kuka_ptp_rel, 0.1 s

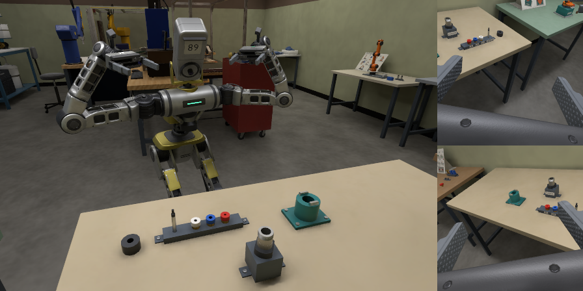R joints 68 80 16 131 -74 86 36, 281 -269 367, 88 41 -22, 42 -91 -3, 110. L joints 83 49 -1 125 -68 90 23, 278 159 366, 47 -84 -29, -88 -47 -5, 110. Torso joints 239. Base. Camera 1167 -497 484, -78 47 -42, 51 86 0

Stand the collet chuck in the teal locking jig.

R: PTP_REL {A1 0.07, A2 0.07, A3 0.02, A4 0.02, A5 0.10, A6 0.01, A7 0.02}
L: PTP_REL {A1 -0.09, A2 0.05, A3 0.14, A4 0.00, A5 0.07, A6 0.02, A7 -0.04}
SET_base({forward 19.4, left -0.2, turn_left -1.64})
